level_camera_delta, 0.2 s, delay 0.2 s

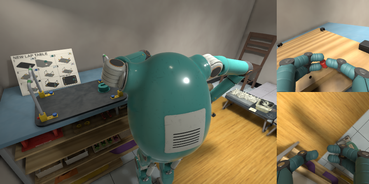R 490 863 862, 1 100 -1, -30 -1 -95, 18, tips 0 -18 130, 12 17 131, -12 17 131. L 191 568 1141, -28 28 92, 92 36 16, 5, tips 0 14 130, 12 -6 129, -12 -10 131. Base. Camera 1466, -1 54 84, 100 1 0

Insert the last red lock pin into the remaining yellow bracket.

R500500500t500500499i500500500m500500500 L500498500500500500495t500496498i500500500m500503498 B500500500
